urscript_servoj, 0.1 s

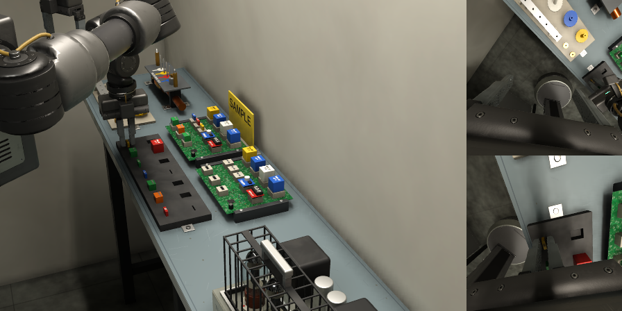R joints 93 -11 -115 69 -67 12 -67, 530 41 882, 0 0 -100, 85 -52 0, 13. L joints 122 28 -123 92 -72 28 151, 565 267 1086, 0 0 -100, 0 -100 0, 110. Torso joints 756. Base. Camera -451 -1056 1619, 69 54 -48, 61 -79 -2
servoj([1.6243, -0.1889, -2.0022, 1.2108, -1.1734, 0.2015, -1.1669]) # right
rq_move(226) # right
servoj([2.1334, 0.4813, -2.1491, 1.6125, -1.2557, 0.4803, 2.6333]) # left
rq_move(0) # left
set_torso([0.756])
set_base([0.000, 0.000, 0.0000])

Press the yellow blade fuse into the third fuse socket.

rq_move(255) # right
set_base([0.000, 0.000, 0.0004])
